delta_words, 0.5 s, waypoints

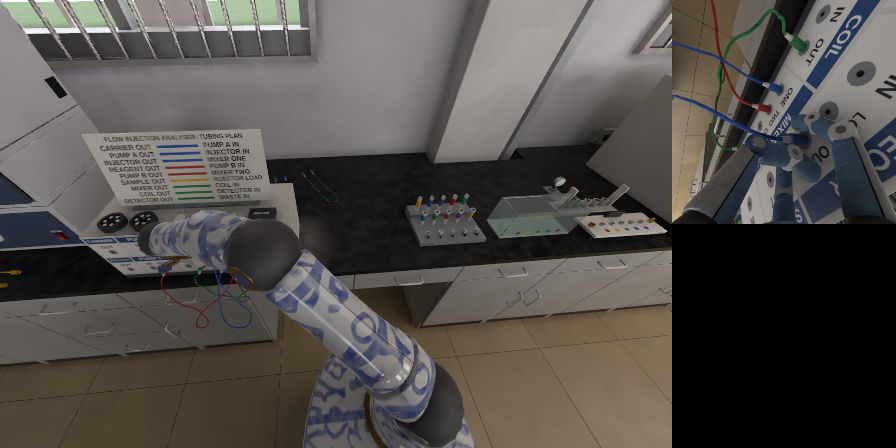R -371 607 431, -2 88 47, -5 -47 88, 23, tips 0 28 101, 15 9 145, -12 7 144. Base. Head -5 47. Camera 748, 0 73 68, 100 0 0

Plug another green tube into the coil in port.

R up 22 near 6 open 5t500501500i501500501m495503503 B500500500
